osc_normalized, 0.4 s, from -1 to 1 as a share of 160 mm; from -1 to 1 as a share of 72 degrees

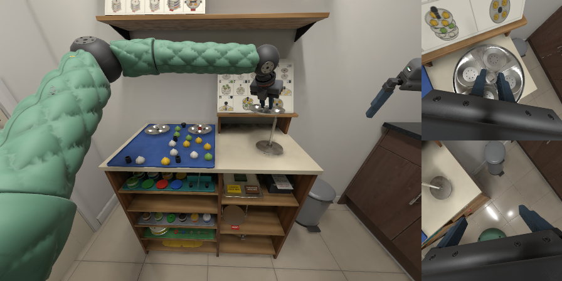R 571 -361 280, 33 -9 -94, -26 -97 0, 110. L 805 -79 225, 51 -24 -82, -43 -90 0, 24. Base. Camera 149 18 397, 85 21 -49, 23 -97 0

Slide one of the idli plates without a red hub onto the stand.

[0.000, 0.000, 0.000, 0.000, 0.000, 0.000, -1.00, 0.064, -0.286, -0.047, -0.002, 0.001, -0.082, 1.00, 0.000, 0.000, 0.000]
